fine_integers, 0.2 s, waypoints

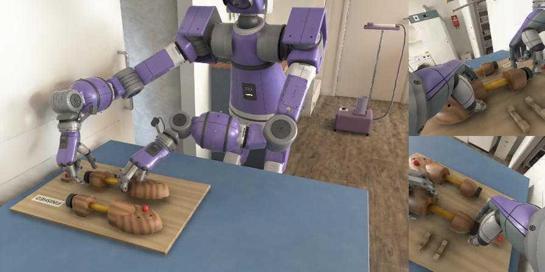R 570 -309 49, -37 18 -91, 93 14 -35, 32, tips 15 14 125, 15 79 125, 6 44 74, -10 40 66. L 547 -161 46, 29 -36 -89, -96 -5 -29, 55, tips 14 -10 124, 24 -80 125, 6 -82 125, -10 -43 55. Base. Camera 1166 415 559, -80 -43 -41, -47 88 -1
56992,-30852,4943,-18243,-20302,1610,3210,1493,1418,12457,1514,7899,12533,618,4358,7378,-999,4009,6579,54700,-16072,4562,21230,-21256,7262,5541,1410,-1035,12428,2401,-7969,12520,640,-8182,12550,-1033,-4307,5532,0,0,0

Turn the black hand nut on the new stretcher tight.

56898,-30847,4240,-18269,-20329,1584,3251,1500,1361,12458,1526,7976,12503,690,4365,7453,-924,4011,6587,54685,-16089,4699,21213,-21233,7308,4073,2214,-6725,10140,2142,-4885,11617,564,-5506,11748,-1031,-4314,5533,5,2,0
